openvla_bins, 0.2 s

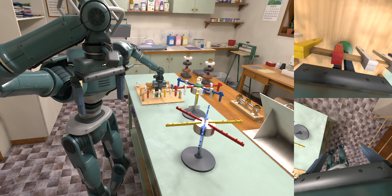R -119 10 479, -3 90 44, -69 30 -66, 110. L 102 -33 1550, -3 90 44, 98 -7 20, 8. Base. Camera 1511, 3 -90 -44

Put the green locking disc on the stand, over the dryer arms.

128 128 128 128 128 128 255 132 131 125 128 128 128 21 128 128 128
